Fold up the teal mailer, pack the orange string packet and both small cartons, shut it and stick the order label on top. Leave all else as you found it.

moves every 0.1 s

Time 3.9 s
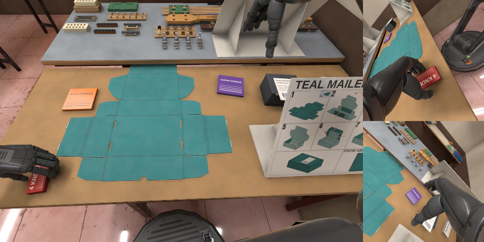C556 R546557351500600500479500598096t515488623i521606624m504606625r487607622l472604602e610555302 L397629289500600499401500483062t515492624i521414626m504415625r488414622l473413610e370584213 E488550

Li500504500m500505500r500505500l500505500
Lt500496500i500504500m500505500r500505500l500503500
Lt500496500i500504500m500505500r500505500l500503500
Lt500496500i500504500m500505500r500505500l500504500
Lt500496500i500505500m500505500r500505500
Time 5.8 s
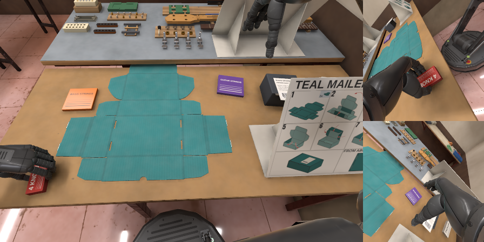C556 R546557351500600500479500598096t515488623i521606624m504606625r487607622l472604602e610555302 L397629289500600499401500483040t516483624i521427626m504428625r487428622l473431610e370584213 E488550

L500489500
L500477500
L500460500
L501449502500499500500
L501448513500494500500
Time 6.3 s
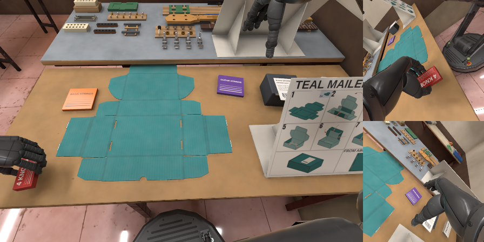C556 R546557351500600500479500598096t515488623i521606624m504606625r487607622l472604602e610554302 L397615289500600500401500483040t516483624i521427626m504428625r487428622l473431610e368579214 E488550

L502457526500487500500
L502477540500480500500
L503494549500476500500
L503505553500474500500
L503508554500473500500
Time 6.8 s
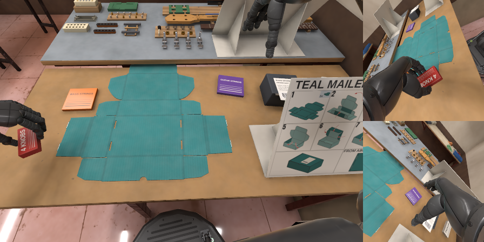C556 R546557351500600500479500598096t515488623i521606624m504606625r487607622l472604602e610554302 L398605309500600499413500451040t516483624i521427626m504428625r487428622l473431610e370583229 E488550

L503509554501472501500
L503509554501473501500
L503508553501473501500
L503508554501473501500
L502509553501473501500t498488498r501503499
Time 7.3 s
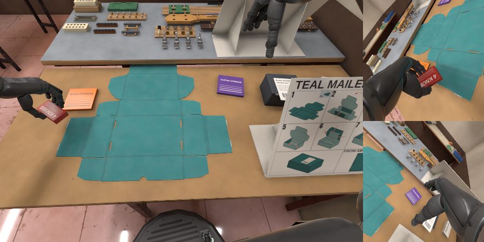C556 R546557351500600500479500598096t515488623i521606624m504606625r487607622l472604602e610554302 L399609337500600499446499416040t516483624i521427626m504428625r487428622l473431610e378587247 E488550

L503509554501472501500
L503509553501472501500
L503509554501473501500
L502509553501473501500
L502508549501475501500
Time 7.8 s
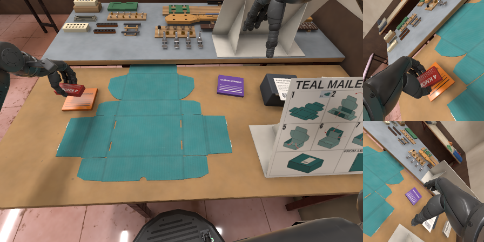C556 R546557351500600500479500598096t515488623i521606624m504606625r487607622l472604602e610554301 L400614365501600499492499400040t515483624i521428626m504428625r488428622l473431610e391587268 E488550

L502505531501484501500
hold
hold
L499501498
hold
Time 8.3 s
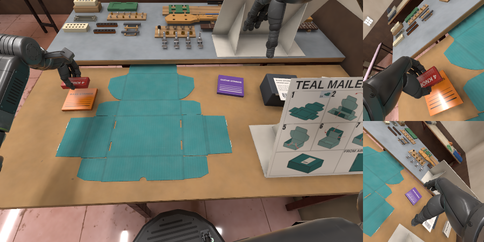C556 R546557351500600500479500598096t515488623i521606624m504606625r487607622l472604602e610554301 L400615373500600500506500400040t515483624i521428626m504428625r488428622l473431610e396586274 E488550

Lt500488498i500506499r500502499
L500506499
L499519497
L499527497500499500500
L499525497
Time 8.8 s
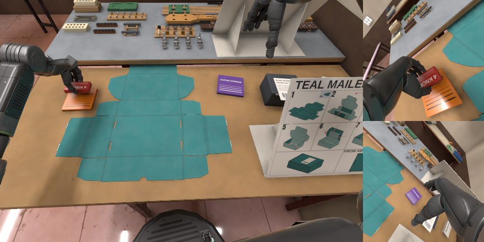C556 R546557351500600500479500598096t515488623i521606624m504606625r487607622l472604602e610554301 L400622373500600499506499400040t515483624i521428626m504428625r488428621l473431610e397589272 E488550

L500515499
L500506499
L500500499t501487498r500501500
hold
hold
hold
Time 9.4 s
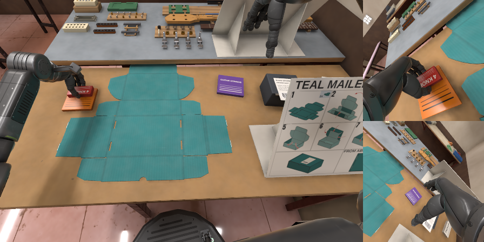C556 R546557351500600500479500598096t515488623i521606624m504606625r487607622l472604602e610554301 L400626373500600500506500400040t515483624i521428626m504428625r488428622l473431610e397590272 E488550

hold
hold
L499499499
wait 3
Lt500494500i500503500m500502500r500501500
Lt501500500i500501500m500501500r500501500
Lt500501500i500499500m500499500r500499500l500499500
Lt500501500i500498500m500498500r500498500l500498500
Lt500501500i500497500m500497500r500497500l500497500
Lt500502500i500497500m500497500r500496500l500496500
Lt500507500i500491500m500491500r500490500l500487500
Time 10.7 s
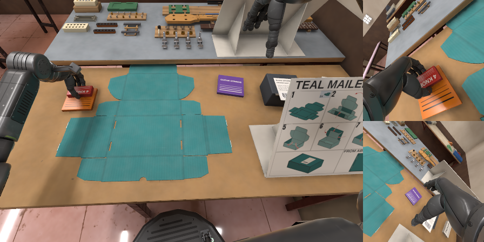C556 R546557351500600500479500598096t515488623i521606624m504606625r487607622l472604602e610554301 L400626373500600499506499400048t516486625i521423626m504424625r488424622l473426610e397590272 E488550

Lt500511500i500487500m500487500r500486500l500482499
Lt500508500
Ll500493499
Lm500498500
hold
hold
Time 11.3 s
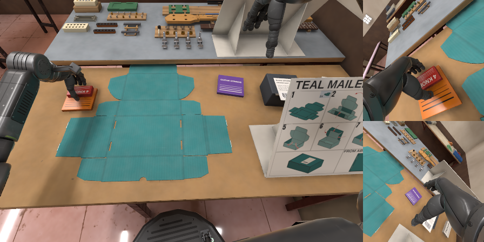C556 R546557351500600500479500598096t515488623i521606624m504606625r487607622l472604602e610554301 L400626373500600499506499400069t515496625i521411626m504411625r487411622l472409609e397590272 E488550

hold
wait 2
L500488499
L500469499
L509459494499503500500
L525465485497507500500
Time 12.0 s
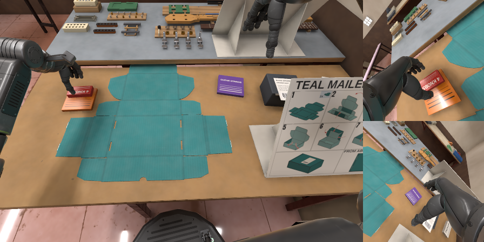C556 R546557351500600500479500598096t515488623i521606624m504606625r487607622l472604602e610554301 L401617372500600499505499400069t515496625i521411626m504411625r487411622l472409609e396587273 E488550

L540479477496511501500
L549491472495513501500
L553498469494514501500
L555500469493515501500
L556500468493516501500e508504503
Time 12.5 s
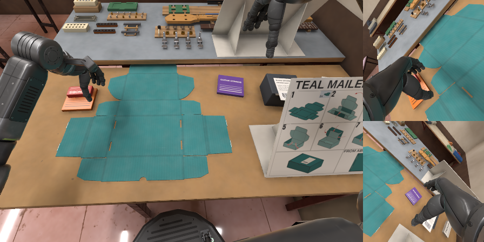C556 R546557351500600500479500598096t515488623i521606624m504606625r487607622l472604602e610554301 L428611357496599490480489403069t515496625i521411626m504411625r487411622l472409609e397590272 E488550

L557500469493516501500
L556500468493515501500
L556501468493515501500
L551504470494513501500
L547512471496509500500
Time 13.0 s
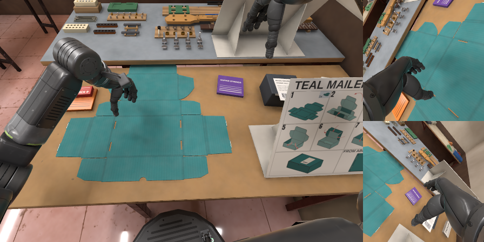C556 R546558351500600500479500598096t515488623i521606624m504606625r487607622l472604602e610555301 L453612343490598482458479411069t515496625i521411626m504411625r488411622l472409609e404593275 E488550

L540521472498505500500
L533528475499503500500
L523523481
L511512490
hold
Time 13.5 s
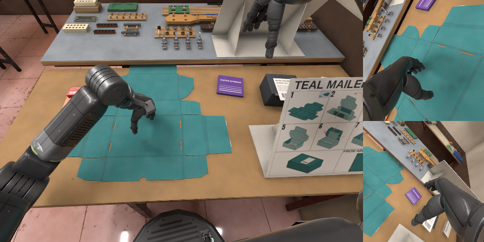C556 R546558351500600500479500598096t515488623i521606624m504606625r487607622l472604602e610555301 L468623333489597480454477414069t515496625i521411626m504411625r488411622l472409609e410601272 E488550

L500499499
hold
L500500499
L500506500500499499500
L500513501
L500514500
L499511499
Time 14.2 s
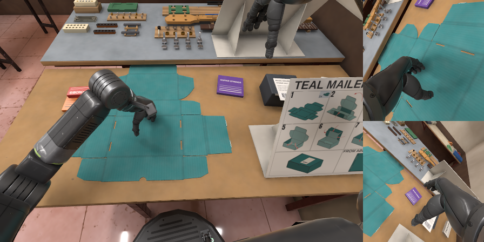C556 R546558351500600500479500598096t515488623i521606624m504606625r487607622l472604602e610555301 L469627333490597480454477414069t515496625i521412626m504411625r488411622l472409609e410602271 E488550

L499506496
L499506492
L499505486
L499505480498500501500i501500500
L500505475498500501500
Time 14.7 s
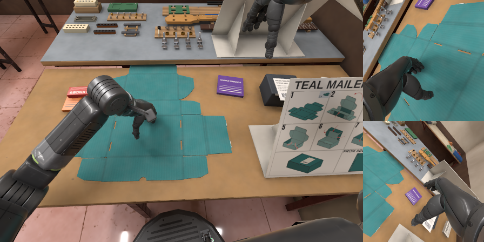C556 R546558351500600500479500598096t515488623i521606624m504606625r487607622l472604602e610555301 L469627330491598482455480413071t515496625i520407625m504411625r488411622l472409609e408604268 E488550

L500505471i502505500
L500505468i502507501
L500505467i502507501
L500505467i501508501
L500505468
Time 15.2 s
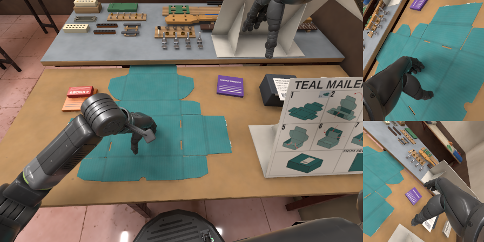C556 R546558351500600500479500598096t515488623i521606624m504606625r487607622l472604602e610555302 L470628316492598483455481413071t515496625i521408625m504411625r488411622l472409609e405608261 E488550

L499505472i501509501
L499505476
L499505482i501507501
L499505487
L498505491i501506500
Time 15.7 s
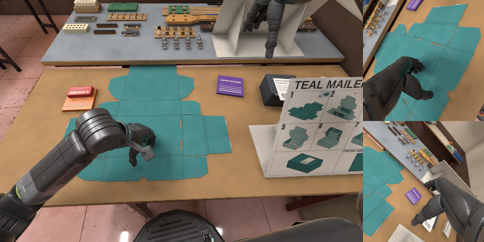C556 R546558351500600500479500598096t515488623i521606624m504606625r487607622l472604602e610555302 L470628307492598483455481413070t515496625i521411626m504411625r488411622l472409609e403609257 E488550

L498503494
L497492496
L492480499i500502500
L477470507501502499500i499496500
L461468512504504498500i499495500
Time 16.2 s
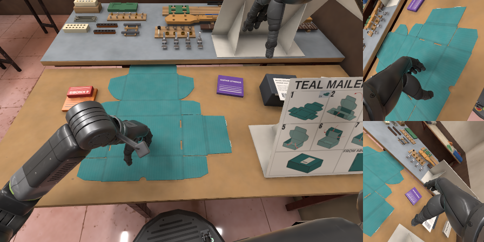C556 R546558351500600500479500598096t515488623i521606624m504606625r487607622l472604602e610555301 L466621307491598481454479414067t515496625i522416625m504411625r488411622l472409609e401606259 E488550

L452469515505504497500
L450470515505504496500i500498500
L450471516505505496500i500499500
L451471516505505497500
L450470516505505497500
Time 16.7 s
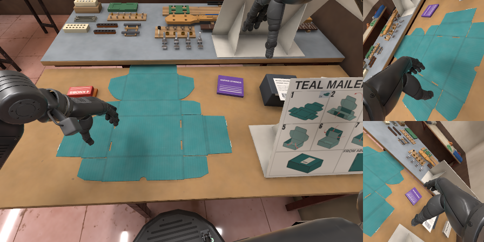C556 R546558351500600500479500598096t515488623i521606624m504606625r487607622l472604602e610555302 L442606316496599491446490416069t515496625i521411625m504411625r488411622l472409609e385596252 E488550

L450470516506505497500
L451471515506505497500
L454473514505504497500
L470482509503502498500
hold
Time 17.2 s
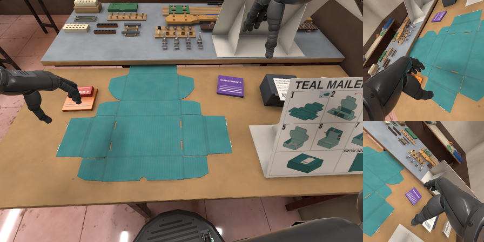C556 R546558351500600500479500598096t515488623i521606624m504606625r487607622l472604602e610555302 L419593324501600500440500420069t515496625i521411625m504411625r488411622l472409609e378587247 E488550

hold
hold
hold
hold
hold
L501500499
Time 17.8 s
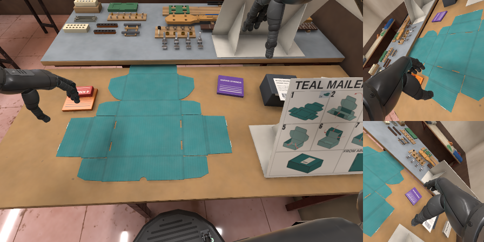C556 R546558351500600500479500598096t515488623i521606624m504606625r487607622l472604602e610555302 L419593324500600500440500420069t515496625i521411625m504411625r488411622l472409609e377587247 E488550

hold
hold
hold
L522511503498498502500
L544523508495496503500
L556530510494495504500
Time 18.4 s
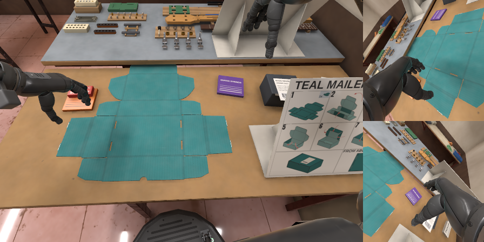C556 R546558351500600500479500598096t515488623i521606624m504606625r487607622l472604602e611555302 L428598325499600496442496419069t515496625i521411625m504411625r488411622l472409609e381590252 E488550

L556529510494495505500
L555529509494495505500
L554529509494495504500
R499498498 L554530509494495504500
L551531509495495504500
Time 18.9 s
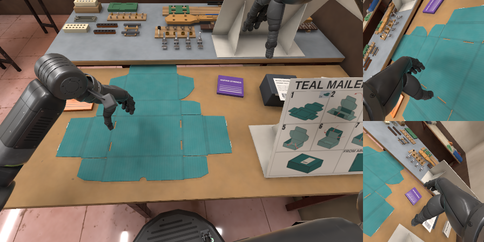C556 R546558351500600500479500598096t515488623i521606624m504606625r487607622l472604602e610555302 L456614330491598484450482415069t515496625i521411625m504411625r488411622l472409609e399597268 E488550

L539532506497496503500
L527534503
L513530500500499500500
L505523499
L500512499
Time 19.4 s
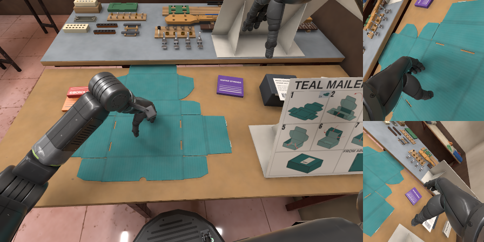C556 R546558351500600500479500598096t515488623i521606624m504606625r487607622l472604602e610554302 L468627333490598481454478414068t515496625i521413625m504412625r488411622l472409609e409602270 E488550

hold
Li500495501
Li501494501m500497501
Li501493500
L498501496i501491500m500496501
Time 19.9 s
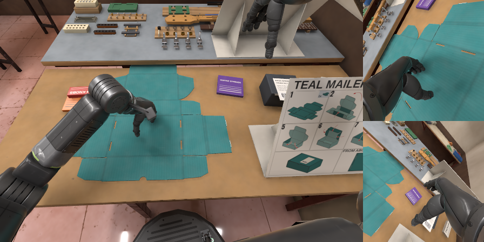C556 R546558351500600500479500598096t515488623i521606624m504606625r487607622l472604602e610555302 L469628334491598484454481413066t515496625i520416626m504413625r488411622l472409609e408603270 E488550

L499484497i501490500
L512475502497501501500
L533476508i500500499m500501500
L551487511i500504500e533482532
L557494513500501501500i500504500m500502499e538481530
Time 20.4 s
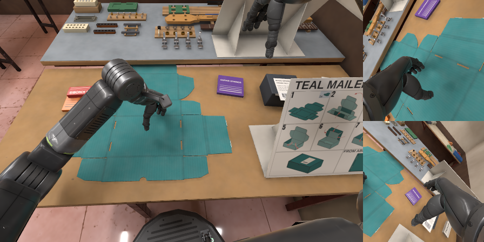C556 R546557351500600500479500598096t515488623i521606624m504606625r487607622l472604602e610554302 L481620335490597480454478414071t515496625i521409625m504410626r488411622l472409609e418597279 E488550

L557498514e543485525
L559499514500502499500e549487520
L558499513e543477522
L558498513e539463524
L551503512501501500500e534462521
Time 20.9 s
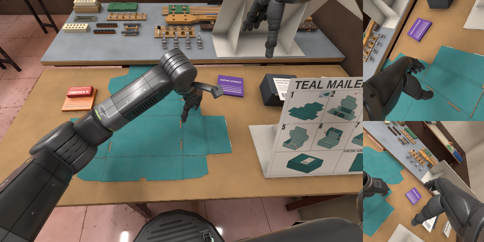C556 R546557351500600500479500598096t515488623i521606624m504606625r487607622l472604602e609554302 L511620343489597480452477415069t515496625i521411625m504411625r488411622l472409609e439585292 E488550

L539511509e528472512
L524519504e518484506
L510520500e506492502
L501515495e497496501
L499507490e493497501
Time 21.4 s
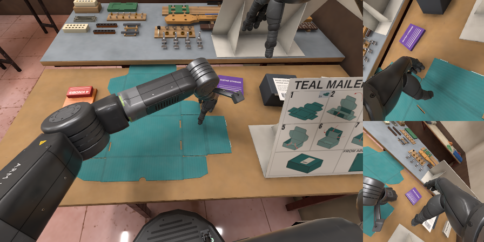C556 R546557351500600500479500598096t515488623i521606624m504606625r487607622l472604602e609554302 L522628345488597480451477416069t515496625i521411625m504411625r488411622l472409609e446577295 E488550

L499502484e491496502
L499501478e489494502
L499501474e489494502
L499501472i501503500e490498500
L498501471e491503499
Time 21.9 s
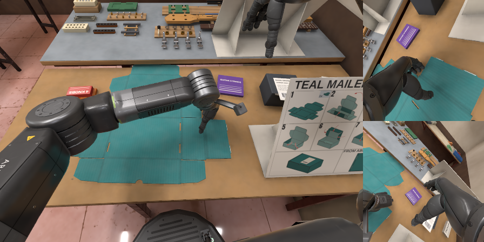C556 R546557351500600500479500598096t515488623i521606624m504606625r487607622l472604602e609554302 L523628335489598481451479415070t515496625i521409625m504411625r488411622l472409609e441574296 E488550

L498501470e493505498
L498501476i500503500e495504498
hold
L499501495
Li500502501
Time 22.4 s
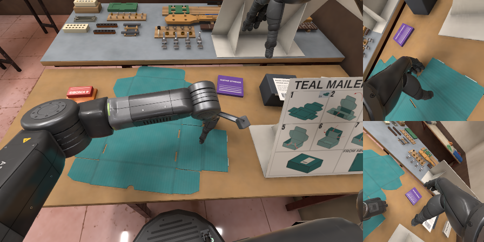C556 R546558351500600500479500598096t515488623i521606624m504606625r487607622l472604602e609554302 L523628327489598481451478415069t515496625i521412625m504411625r488411622l472409609e439575296 E488550

hold
L498498498
L496483500
L490467502500501500500
L471465504501503499500i500499500
L450476503502505498500
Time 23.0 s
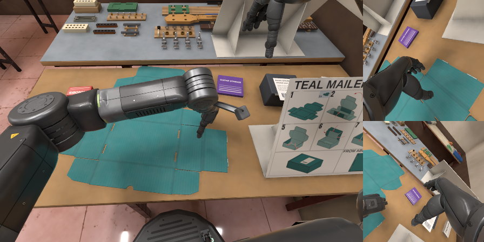C556 R546558351499600500479500598096t515488623i521606624m504606625r487607622l472604602e609554302 L518618328489598482450479416068t515496625i521413626m504411625r488411622l472409609e433571297 E488550

L437483503502506497500e438493488
L436485503503506497500e438492482
L437486503503506497500e442493477
L438487502502506498500e445494473
L437487502502505498500
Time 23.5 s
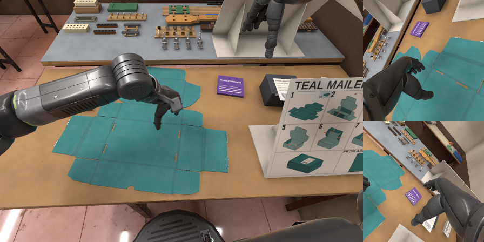C556 R546558351500600500479500598096t515488623i521606624m504606625r487607622l472604602e610555301 L489612330492599487441485421069t515496625i521412626m504411625r488411622l472409609e403568286 E488550

L436486503503505497500
L437486503503506497500
L436487503502506497500
L437487503502506498500
L436487503503506498500
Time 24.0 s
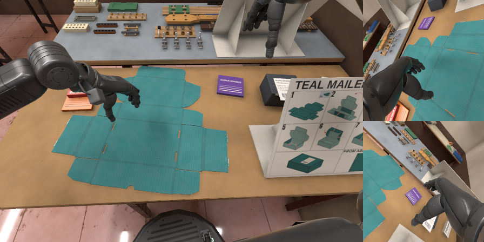C556 R546557351500600500479500598096t515488623i521606624m504606625r487607622l472604602e610554301 L454604332496600493432492427069t515496625i521412626m504411625r488411622l472409609e380565267 E488550

L437487503503506497500e475491465
L436487503503506497500
L437486503503506498500
L437487503502506498500
L438487503502506498500
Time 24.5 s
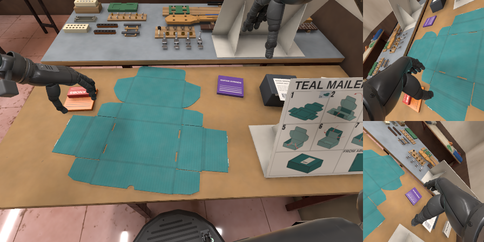C556 R546558351500600500479500598096t515488623i521606624m504606625r487607622l472604602e610555302 L421598334501600498425500434069t515496625i521412626m504411625r488411622l472409609e371562252 E488550

L437487503503506497500
L437487503503506498500
L437487503503506498500e498493499
L438486503503506498500
L442487503503505498500
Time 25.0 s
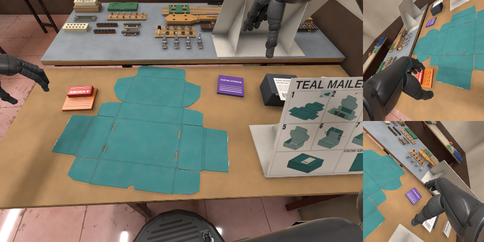C556 R546557351500600500479500598096t515488623i521606624m504606625r487607622l472604602e610555302 L392592336506600503419506442069t515496625i521412626m504411625r488411622l472409609e369559248 E488550

L463491501502503499500
hold
L499499499
hold
L501499500
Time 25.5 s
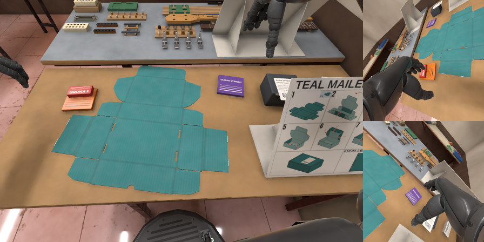C556 R546557351500600500479500598096t515488623i521606624m504606625r487607622l472604602e610554302 L379589337507600505417509445069t515496625i521412626m504411625r488411622l472409609e370558251 E488550

B496502499
B486508495
B473517490
B461524485
B454527484
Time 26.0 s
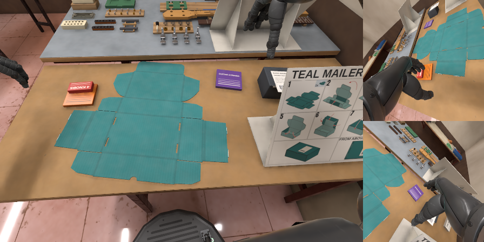C556 R546557350499600500479500598096t515488623i521606624m504606625r487607622l472604602e610554299 L379589335507600504417508445069t515496625i521412626m504411625r488411622l472409609e369558248 E488550

B454527484
B461524486
B473517490
B488507495
B495502491
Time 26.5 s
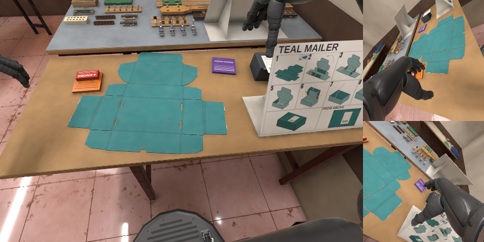C555 R546557352500600501479499598096t515488623i521606624m504606625r487607622l472604602e611555304 L380589338507600505417509445069t515496625i521412626m504411625r488411622l472409609e371559254 E488550

B491501477
L502498500500501500500 B481504459
B472506445
B467508437
B465508432
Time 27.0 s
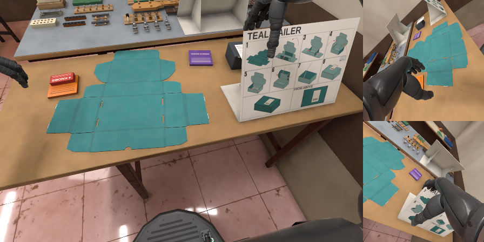C556 R546557350500600500479500598096t515488623i521606624m504606625r487607622l472604602e611554301 L379589336507600505417509446069t515496625i521412626m504411625r488411622l472409609e369558250 E488550

L500501501 B466508434
B471507441
B478505454
B485503469
B493502486
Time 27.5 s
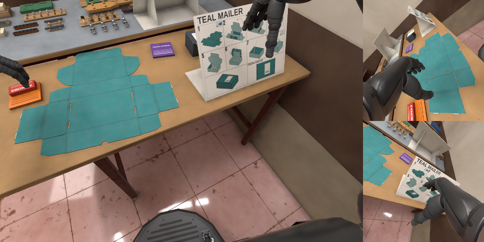C556 R546557351500600500479500598096t515488623i521606624m504606625r487607622l472604602e610554302 L379589337507600505417509446069t515496625i521412626m504411625r488411622l472409609e370559252 E488550

hold
hold
hold
hold
hold
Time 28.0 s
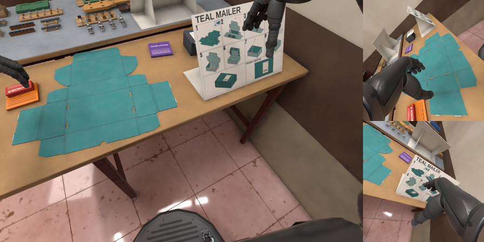C556 R546557351500600500479500598096t515488623i521606624m504606625r487607622l472604602e610554301 L379590337507600505417509446069t515496625i521412626m504411625r488411622l472409609e370558251 E488550

hold
hold
hold
hold
hold
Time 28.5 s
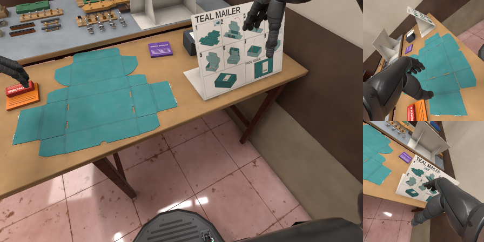C556 R546557351500600500479500598096t515488623i521606624m504606625r487607622l472604602e610554302 L379590337507600505417509446069t515496625i521412626m504411625r488411622l472409609e370558251 E488550

E509498
E532491
E565482
E594473
E608470
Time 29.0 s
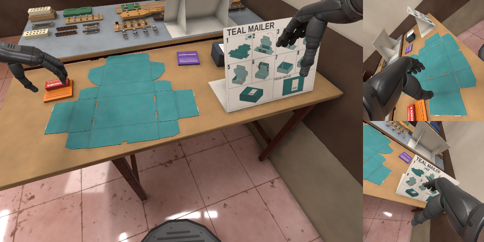C553 R570558338500600500499500600096t515488623i521606624m504606625r487607622l472604602e623555276 L404590358508600503407509464069t515496625i521412626m504411625r488411622l472409609e377559276 E499547

E601472
E573480
hold
hold
hold
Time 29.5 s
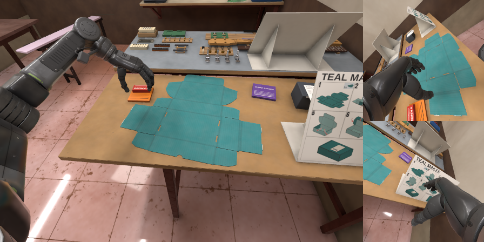C546 R604560304500600500536500593096t515488623i521606624m504606625r487607622l472604602e631558227 L457593382509600500400509500069t515496625i521412626m504411625r488411622l472409609e402562316 E521541

hold
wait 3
Li500498500m500501500
Lt499504500i498494500m500514496r500508499l500502501
Lt499510500i496488500m501537478r501532487l503522502
Lt500514499i495486498m502540460r502547463l507546487
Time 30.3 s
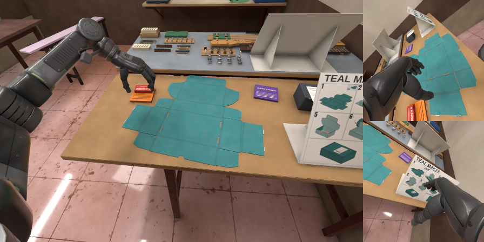C546 R605560303500600500536500593096t515488623i521606624m504606625r487607622l472604602e631558226 L457593383509600500400509500068t515500625i519404626m504430618r488424619l473416610e402562316 E521541

Lt500512498i496490497m502527458r502536450l506547464
Lm501509473r501514461l502525454
Lt500503499m500501490r501502482l501506468
Li500496499m500500496l500499485
Lr500500498l501500495
